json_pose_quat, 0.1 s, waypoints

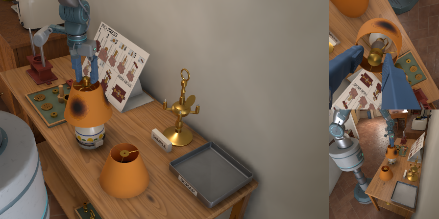R 509 192 300, -1 -1 -100, -41 91 0, 42. Base. Camera -142 -660 948, 65 47 -59, 62 -78 7
{"arm": {"position": [0.509, 0.192, 0.300], "rotation": [0.003, 0.211, -0.978, 0.002], "gripper": 0.042}, "base": [0.000, 0.000, 0.000]}

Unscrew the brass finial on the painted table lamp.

{"arm": {"position": [0.515, 0.193, 0.300], "rotation": [0.001, 0.064, -0.998, 0.001]}, "base": [0.000, -0.001, 0.001]}
